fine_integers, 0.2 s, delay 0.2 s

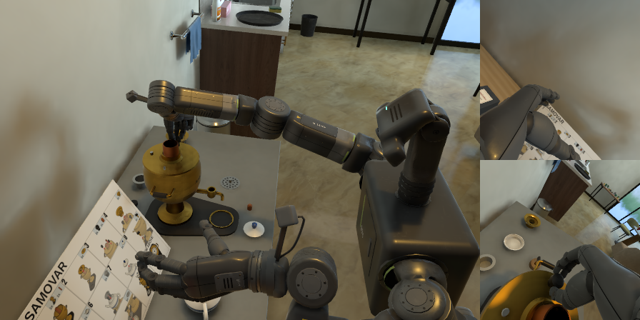R 660 -311 287, 0 0 -100, -14 -99 0, 22, tips 15 28 124, 24 66 125, 6 66 126, -10 43 56, -22 42 51. L 492 243 464, 73 -64 -24, -66 -75 0, 96, tips 15 12 123, 21 -106 124, 4 -106 125, -13 -107 122, -28 -104 102. Base. Camera 362 611 921, 8 -80 -60, -99 -14 6
65999,-31065,28666,31330,-2274,35,2242,1455,2845,12430,2400,6563,12506,578,6610,12553,-973,4273,5592,-2199,4174,5101,49189,24345,46424,20423,-7680,16060,9600,1506,1196,12310,2111,-10565,12424,395,-10618,12530,-1256,-10690,12154,-2810,-10439,10221,0,0,0

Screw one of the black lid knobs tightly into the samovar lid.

65897,-31097,28568,31197,3955,28,2936,1477,2396,12423,2404,6935,12514,574,7019,12558,-973,4173,5594,-2162,4163,5122,49129,24258,46475,20413,-7688,16065,9600,1504,1195,12310,2111,-10563,12425,395,-10616,12531,-1257,-10691,12154,-2811,-10438,10222,14,-15,1
